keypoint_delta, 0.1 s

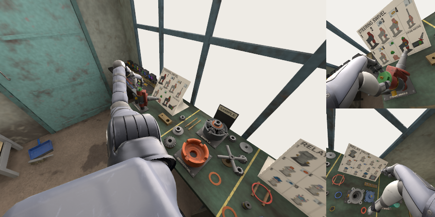R 480 222 -68, 0 100 0, 93 0 38, 96, tips 15 -12 123, 21 106 124, 4 106 125, -13 107 122, -28 104 102. L -191 462 739, 0 100 0, -67 0 -75, 24, tips 26 -26 124, 23 -67 125, 4 -64 124, -10 -43 56, -22 -42 51. Base. Head 68 43. Camera 695, 0 68 73, 100 0 0

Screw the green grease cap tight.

R501500500 L501500499508500516493500483t487458479i498524491m501517491r500501500l500500500 B500500500
